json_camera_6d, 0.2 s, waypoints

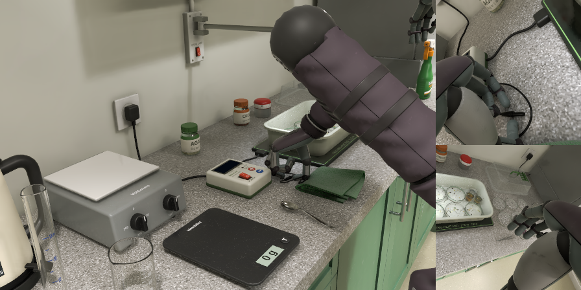R 496 -239 1020, 4 93 37, -14 -37 92, 114, tips 15 -24 137, 21 109 141, 4 109 141, -13 110 136, -28 111 118. L 178 91 1098, 0 95 30, 92 11 -38, 8, tips 16 -25 122, 16 -59 122, 7 -35 79, -9 -32 70, -22 -32 63. Camera 499, -4 -93 -37
{"right": {"position": [0.496, -0.239, 1.020], "rotation": [-0.989, 0.090, -0.118, -0.143, -0.365, 0.920], "gripper": 0.114, "thumb": [0.015, -0.024, 0.137], "index": [0.021, 0.109, 0.141], "middle": [0.004, 0.109, 0.141], "ring": [-0.013, 0.110, 0.136], "little": [-0.028, 0.111, 0.118]}, "left": {"position": [0.178, 0.091, 1.098], "rotation": [0.393, -0.275, 0.877, 0.919, 0.115, -0.376], "gripper": 0.008, "thumb": [0.016, -0.025, 0.122], "index": [0.016, -0.059, 0.122], "middle": [0.007, -0.035, 0.079], "ring": [-0.009, -0.032, 0.070], "little": [-0.022, -0.032, 0.063]}}

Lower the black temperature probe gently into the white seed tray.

{"right": {"position": [0.496, -0.239, 1.020], "rotation": [-0.989, 0.090, -0.118, -0.143, -0.366, 0.920], "gripper": 0.114, "thumb": [0.015, -0.024, 0.137], "index": [0.021, 0.109, 0.141], "middle": [0.004, 0.109, 0.141], "ring": [-0.013, 0.110, 0.136], "little": [-0.028, 0.111, 0.118]}, "left": {"position": [0.178, 0.094, 1.099], "rotation": [0.394, -0.275, 0.877, 0.919, 0.113, -0.377], "gripper": 0.008, "thumb": [0.016, -0.024, 0.122], "index": [0.016, -0.060, 0.123], "middle": [0.007, -0.035, 0.079], "ring": [-0.009, -0.032, 0.071], "little": [-0.022, -0.032, 0.063]}}
